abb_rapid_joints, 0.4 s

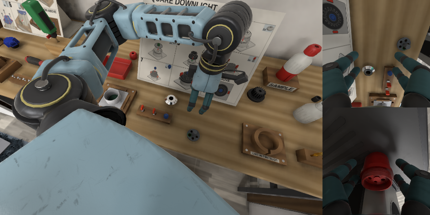R joints -4 18 -91 53 -161 29 15, -27 -107 276, -24 14 -96, -50 -87 0, 76, tips 19 -46 131, 19 46 131, -19 46 131, -19 -46 131. L joints 84 45 -73 127 -85 103 -71, 355 123 856, 0 0 -100, -88 -47 0, 70, tips 18 43 131, 19 -43 131, -19 -43 131, -19 43 131. Torso joints 531. Base. Head 43 60. Camera 100 46 1214, 36 34 -87, 68 -73 0
T_ROB_R: MoveAbsJ [-4.2,17.5,-91.2,53.1,-160.9,28.7,14.7], vmax, fine, tool0;
T_ROB_R: g_MoveTo 75.6;
T_ROB_R: Set_thumb [18.6,-46.0,131.2];
T_ROB_R: Set_index [18.6,45.8,131.2];
T_ROB_R: Set_middle [-18.6,45.8,131.3];
T_ROB_R: Set_ring [-18.6,-45.6,131.2];
T_ROB_L: MoveAbsJ [84.2,45.4,-72.8,126.8,-85.4,102.7,-70.8], vmax, fine, tool0;
T_ROB_L: g_MoveTo 69.7;
T_ROB_L: Set_thumb [18.2,43.3,130.8];
T_ROB_L: Set_index [18.6,-42.6,131.3];
T_ROB_L: Set_middle [-18.6,-43.0,131.3];
T_ROB_L: Set_ring [-18.6,43.1,131.2];
Set_torso [531.0];
Set_base [0.0,0.0,0.0];
Set_head [42.9,60.2];

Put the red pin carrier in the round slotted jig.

T_ROB_R: MoveAbsJ [-4.2,17.4,-91.3,52.9,-160.8,28.6,14.6], vmax, fine, tool0;
T_ROB_R: g_MoveTo 53.2;
T_ROB_R: Set_thumb [18.6,-34.0,131.2];
T_ROB_R: Set_index [18.6,33.8,131.2];
T_ROB_R: Set_middle [-18.6,34.1,131.3];
T_ROB_R: Set_ring [-18.6,-33.6,131.2];
T_ROB_L: Set_thumb [18.2,43.5,130.8];
T_ROB_L: Set_index [18.6,-42.7,131.1];
T_ROB_L: Set_middle [-18.6,-43.3,131.3];
T_ROB_L: Set_ring [-18.6,43.4,131.2];
Set_base [0.0,0.2,0.0];
Set_head [42.8,60.2];
